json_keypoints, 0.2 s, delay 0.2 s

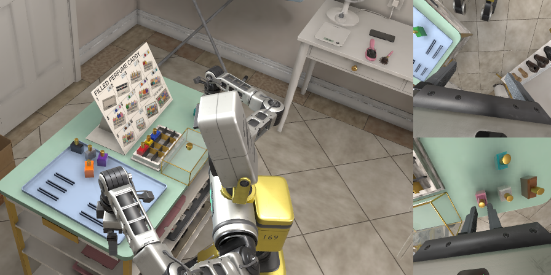R 62 -657 858, 0 0 -100, -51 -86 0, 23. L 380 136 1107, 0 0 -100, 0 100 0, 110. Base. Camera 297 901 2207, -11 -72 -69, -99 4 12
{"right": {"points": [63.0, -657.6, 978.0, 73.5, -638.9, 858.0, 51.4, -675.8, 858.1]}, "left": {"points": [380.1, 135.9, 1227.4, 380.1, 200.8, 1107.4, 380.3, 70.8, 1107.5]}, "base": [0.0, 0.0, 0.000]}

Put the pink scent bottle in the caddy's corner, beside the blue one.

{"right": {"points": [63.3, -657.3, 943.4, 73.8, -638.6, 823.4, 51.7, -675.6, 823.4]}, "left": {"points": [380.2, 135.8, 1227.3, 380.1, 200.8, 1107.3, 380.3, 70.8, 1107.3]}}
